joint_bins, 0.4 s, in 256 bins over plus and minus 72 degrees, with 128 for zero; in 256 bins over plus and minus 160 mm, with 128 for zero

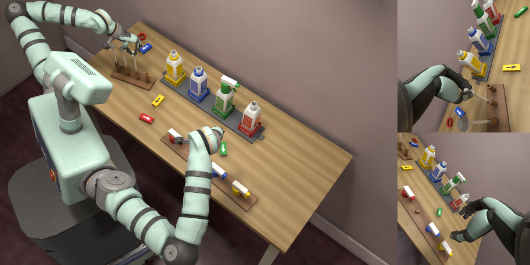R joints 78 101 -31 124 132 -87 48, 429 -257 307, 0 0 -100, 87 50 0, 40, tips 12 13 105, 20 65 106, 6 66 105. L joints 88 120 -73 135 105 -54 43, 418 338 189, 0 0 -100, -97 26 0, 4, tips 13 -30 104, 20 -44 105, 5 -50 105. Torso joints 179. Base. Camera 75 -755 1385, 27 45 -85, 86 -51 0

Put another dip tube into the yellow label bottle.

128 128 128 128 128 128 128 128 128 128 128 128 128 128 128 128 128 133 129 136 125 143 117 126 0 128 128 128 128 128 128 128 130 127 128 128 128 128
